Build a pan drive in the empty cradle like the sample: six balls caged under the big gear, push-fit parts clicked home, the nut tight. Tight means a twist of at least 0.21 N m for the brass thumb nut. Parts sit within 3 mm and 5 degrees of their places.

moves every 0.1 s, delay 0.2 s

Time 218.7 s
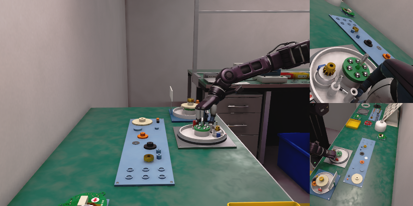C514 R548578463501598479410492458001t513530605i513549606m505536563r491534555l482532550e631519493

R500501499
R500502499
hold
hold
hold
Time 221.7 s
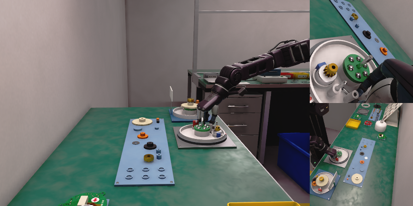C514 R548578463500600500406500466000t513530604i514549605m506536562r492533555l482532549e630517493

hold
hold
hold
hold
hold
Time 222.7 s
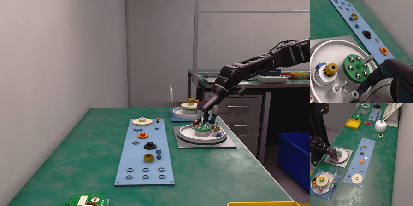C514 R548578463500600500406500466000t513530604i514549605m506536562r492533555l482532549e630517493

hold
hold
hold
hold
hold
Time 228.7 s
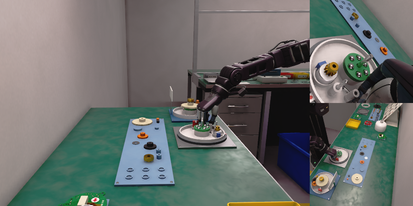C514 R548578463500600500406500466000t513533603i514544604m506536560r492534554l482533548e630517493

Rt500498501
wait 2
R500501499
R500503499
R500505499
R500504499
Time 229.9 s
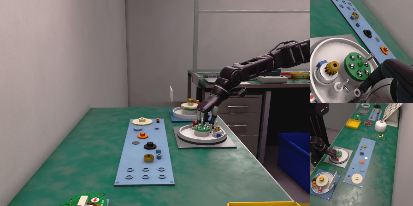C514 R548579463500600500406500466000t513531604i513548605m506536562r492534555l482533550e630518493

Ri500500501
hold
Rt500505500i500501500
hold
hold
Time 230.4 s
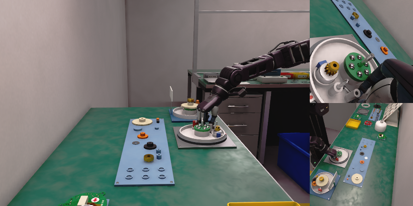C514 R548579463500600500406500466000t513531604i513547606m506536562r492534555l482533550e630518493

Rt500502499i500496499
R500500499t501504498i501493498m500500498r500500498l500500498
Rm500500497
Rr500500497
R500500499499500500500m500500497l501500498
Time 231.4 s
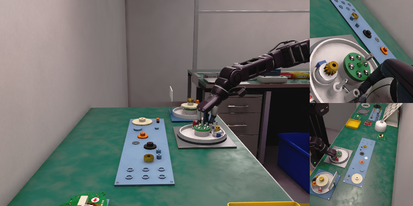C514 R548579463500600499406500466000t513536603i514545605m506537557r492534551l482533546e630517493

R499501503
R499501502m500500501
hold
hold
hold
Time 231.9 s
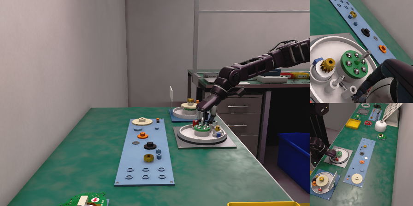C514 R548579465500600499406500467000t513535603i514545605m506536556r492534550l482534545e630517493

R500499499
R500498499
R500498499500502504500
R501499498500504509500
R503500496500505511500t500501501i500498501m500500505r500499505l500499505
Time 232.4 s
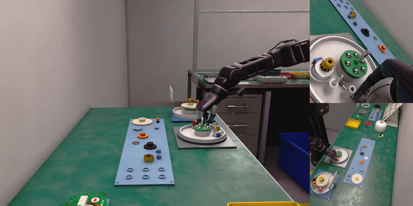C514 R548578465500600499406500467000t513535603i514545605m506537557r492534550l482534545e630516493

R503500495500504511500
R502500496t500500501
R501500498t501506498i501493497m500500501r500501500l501500500
Rt501508498i501492498m500500498r500500498l500500498
Rt501508498i501494498m500500497
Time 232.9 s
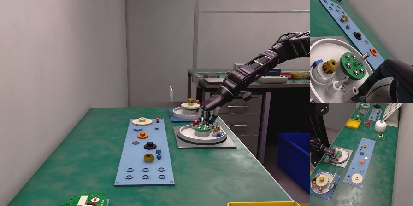C514 R548578464485599500405485473000t512534605i514544606m506536562r492533555l482533550e632509494

Rt501506498i501496499m500500498l500500499
Rt501501499i500500499m500500501r500500501l500500501
Rt501497499i500504500m500500503
Rt501497500i499505500
Ri499505500r500500501l500500501
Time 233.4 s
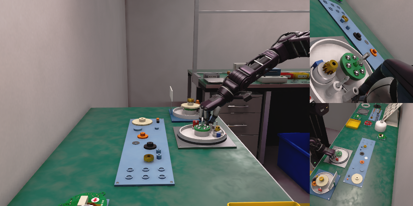C514 R548578464485599500405485473000t512534605i514543605m506536560r492533553l482533549e632509494

Ri499505500
Ri499505500
Ri499506499
Ri500506498
Ri500505499
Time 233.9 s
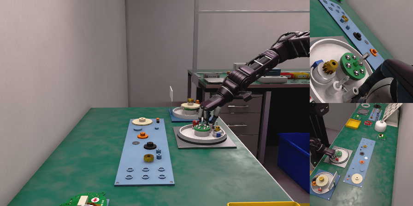C514 R548578464485599500405485473000t513531605i514544606m506536562r492533555l482533550e632509494

Ri500501501
Ri500499501
hold
hold
hold
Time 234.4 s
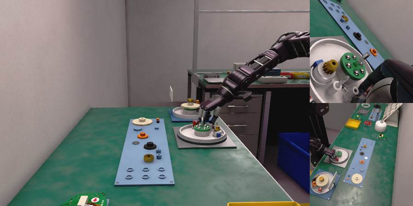C514 R548578464485599500405485473000t513531605i514549606m506537562r492533555l482533550e632509494

hold
R500502498
R500505498499500501500
R500500499500500500500
hold
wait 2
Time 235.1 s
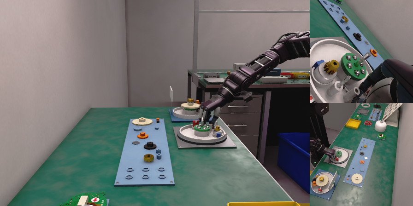C514 R549578464484599500405485473000t512532604i514548605m506537562r492533555l482533550e632509494

hold
hold
hold
hold
Rt500499499
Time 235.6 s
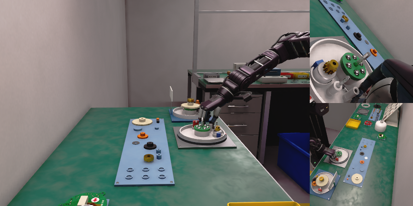C514 R548578464485599500405485473000t513532605i514548605m506537562r492533555l482533550e632509494

hold
hold
hold
R499499499500501501500
R498499499499501502500t500500501
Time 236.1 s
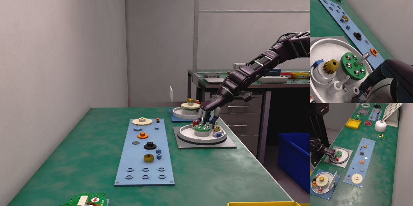C514 R548579464485599500405485473000t513531604i514548605m506537562r492533555l482533550e632509494

R497499499498502502500
R497499500499502502500
R497499500500502503500
R497500499
R496500499499501502500
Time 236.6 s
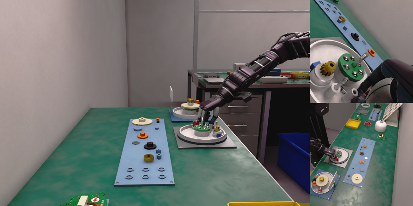C514 R547578464482598499405482475000t513531605i514548605m506537562r492533555l482533550e632509494

R496500499
R496500500
R496500500
R497500499
hold
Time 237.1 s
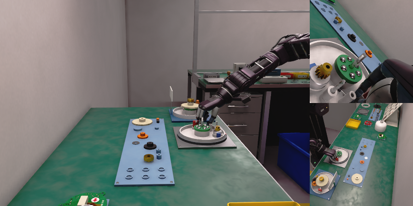C514 R546578464479598498405479477000t513531605i514548605m506537562r492533555l482533550e632512494

R499500499
Rt500501499
hold
hold
hold
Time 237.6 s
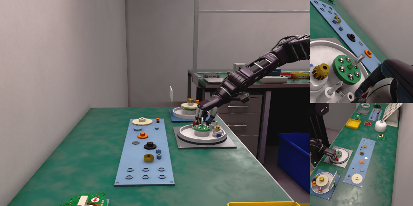C514 R545578464479598498405479477000t513531605i514548605m506537562r492533555l482533550e632512493

Rt499500500
R500499499
R500494499
R500489499
R500485499
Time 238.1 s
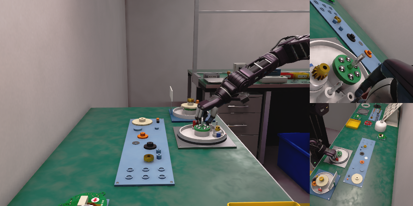C514 R545578464479598498405479477000t512532604i514548605m506537562r492533555l482533550e632512493

R500485499
R500485499
R500486499
R500491499
R500496499
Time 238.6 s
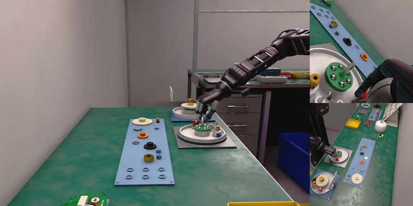C514 R545572464479598498405479477000t512532604i514548605m506537562r492533555l482533550e632505494

hold
hold
Rt500498501i499502501
Rt500490502i498512502
Rt500475503i498527502
Rt500465500i499535499
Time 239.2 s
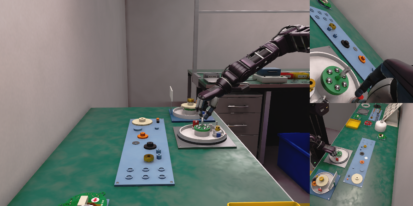C514 R545569464479598498405479477000t512531604i513549606m506537562r492533555l482533550e632503494

Rt501468497i501529496
Rt501480496
hold
hold
hold
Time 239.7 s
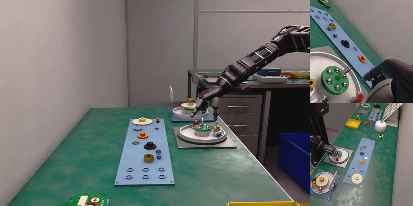C514 R545569464479598498405479477056t513492604i513585605m506537562r492533555l482533550e632503494

R494501501501504497500t500508500i499493498
R489502503501508493500t500513496i500488491
R487502504500509490500t500515490i500488490
R487502504500509490500t500513487i501490488
R487502503500509490500t501511490i501490493
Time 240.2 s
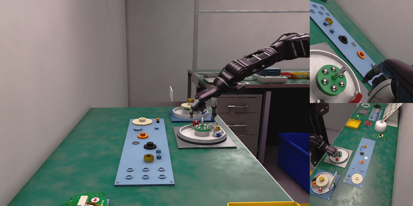C514 R542570466487599500402487485039t513503600i513573598m506537562r492533555l482533550e631515493

R488503503500508490500t501511495i501490496
R493501501500505494500t500501500i500498499
R497500500t500503500i500497500
Rt499500500
Rt500503498i501496499m500500498r500501498l500500498
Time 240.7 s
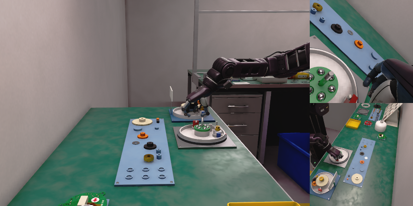C514 R538571467500600500400500495024t514514591i514564591m506537562r492533555l482533550e625527491

Rt500500499i500499500m499500500r499500500l501500500
Rt500502499i500497499m500500499r500500499l500500499
Rt501502501i500501501m500500501r500500501l500500501
R500503499500502499500t500501500i500498500
R501508499500504499500i500501501r500500501
R501512499500505499500
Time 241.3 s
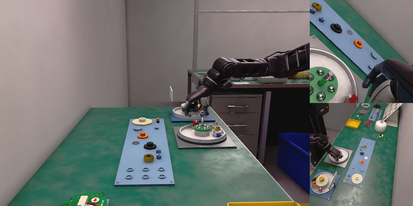C514 R538571467499600500400499496019t514517590i514560591m505537562r492534554l482533549e625527491

R501513499
R500511499t500501500
R500508499
R500504499
hold
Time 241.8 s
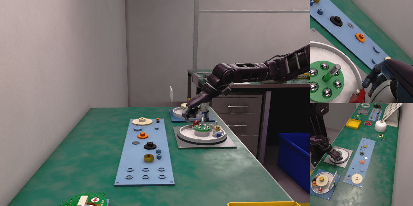C514 R538577467501600500400501501018t514517590i514561592m505537562r492534555l482533550e625531490

R499500499
Rt501505501i501495500
R500500499
Rt501504500i501495500
Rt500502500i500495500
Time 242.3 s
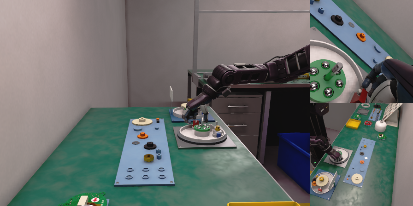C514 R538578467501600500400501501015t514520591i514558592m505537562r492534555l482533550e625531489

Ri500495500
Rt500502500i500495500
Rt500499499i500499499
Rt500502498i500497498m500500499r500500499l500500499
Rt501505497i501495497m500500497r500500497l501500498
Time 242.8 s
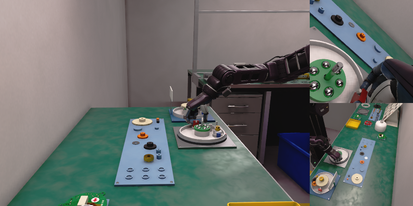C514 R538578467501600500400501501009t514523591i515552592m505537562r492534555l482533550e625531489

hold
Rt500506499i501494498m500500497l501500498
Rt500505499m500500497r500500498l500500498
Rr500500498l500500498
Rm500500497r500500498l500500498
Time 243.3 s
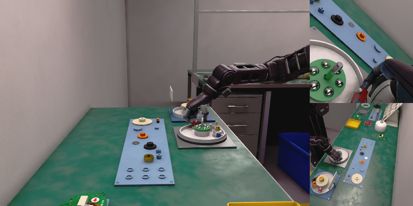C514 R538578467501600500400501501008t515524590i515552592m506537559r492534552l483533548e625531489

R500499499
R500497499i501493497m500500498r500500498l500500498
R500495499m500500498
R500494499
R500494499m500501498r499501499l500501499
R500493499
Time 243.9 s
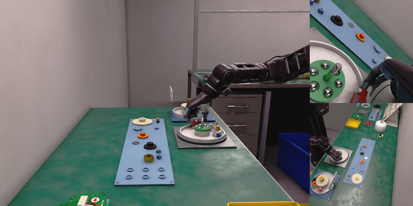C514 R538577467501600500400501501008t514524591i515552592m506537555r492533549l482533545e625531489

R500493499
R500494499
Rr500501499l500501499
hold
hold
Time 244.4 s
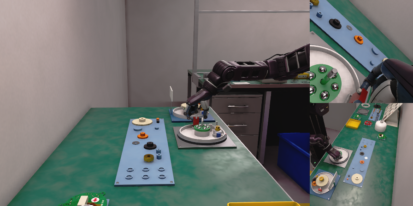C514 R538574467501600500400501501008t514524591i515552592m506538553r491534548l482534544e625529490

R493496497
R485494494
R472495488500499500500
R461497484
R452499480501498500500
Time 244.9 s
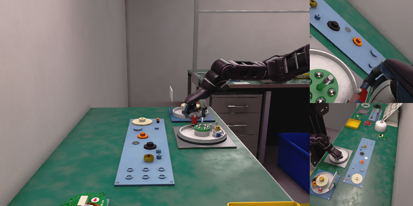C514 R536572466501600500400501501008t515524591i515552592m506538553r491535547l482535543e622532489

R449502478e448515478
R450505479e451508478
R455507482500499501500
R468511487
R481512492500499501500
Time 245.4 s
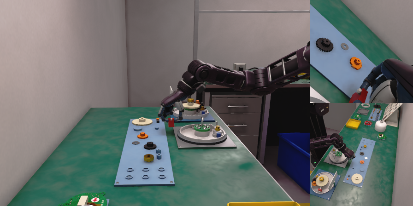C514 R513573457501600500400501499008t515524591i515552592m506538553r491535547l482535543e598542479

R493509496
hold
R501500499
hold
hold
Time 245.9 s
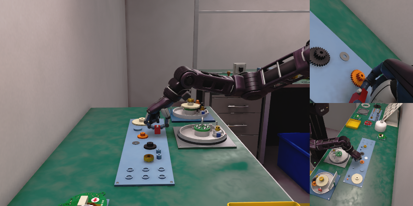C514 R503577454501600500400501497008t515524591i515552592m506538553r491535547l482535543e590544473

hold
hold
R501499500
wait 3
R501500499
R501502499
R501504499
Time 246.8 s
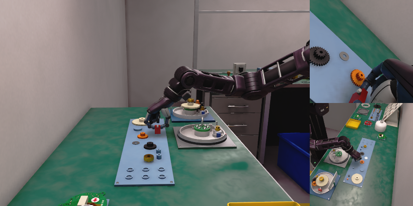C514 R503577454501600500400501497008t515524591i515552592m506538553r491535547l482535543e590544473

R500504499
R500504499
R500504498
R501503498
hold
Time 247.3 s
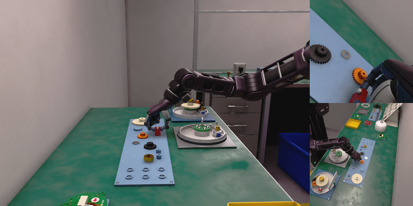C514 R503579454501600500400501497008t515524591i515552592m506538553r491535547l482535543e590545473

R500499499
R500499500
hold
hold
hold
